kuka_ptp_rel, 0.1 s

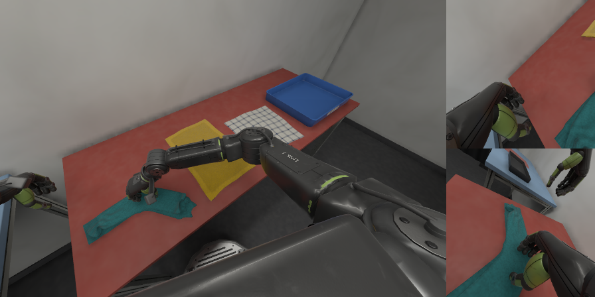R joints 66 -1 -94 78 67 -45 0, 393 196 32, 0 0 -100, 15 99 0, 47, tips 15 16 124, 21 77 126, 4 77 126, -12 78 122, -27 80 109. L joints 35 94 -48 119 58 -50 50, 417 436 155, -1 1 -100, -98 -18 1, 40, tips 15 -19 124, 21 -74 125, 4 -74 125, -12 -75 121, -28 -77 109. Torso joints 467. Base. Camera 95 -18 610, 59 -19 -78, -30 -96 0

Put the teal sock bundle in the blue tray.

R: PTP_REL {A1 -0.50, A2 -0.19, A3 -0.19, A4 -0.64, A5 -0.16, A6 0.42, A7 -0.38}
R: GRIP(47.0)
L: GRIP(40.4)
